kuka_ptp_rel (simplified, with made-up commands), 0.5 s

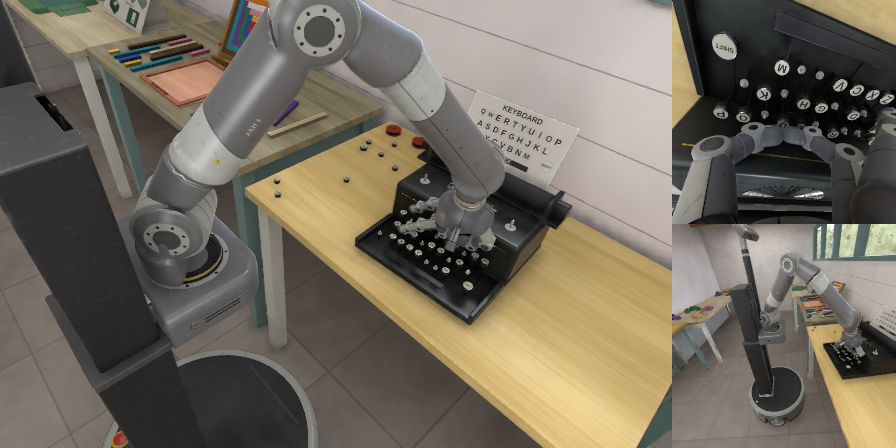R joints 40 29 9 108 13 39 -169, 582 -242 87, 32 13 -94, -31 95 3, 0, tips 0 -12 157, 30 120 161, 0 7 160, -30 120 161. Torso joints 683. Base. Camera -136 -575 784, 52 53 -67, 74 -67 5

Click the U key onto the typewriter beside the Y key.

PTP_REL {A1 1.12, A2 -0.71, A3 1.30, A4 -0.06, A5 -1.53, A6 0.70, A7 1.07}
SET_index({index_x 0.0, index_y -4.8, index_z 3.5})
SET_ring({ring_x 0.0, ring_y -4.8, ring_z 3.5})
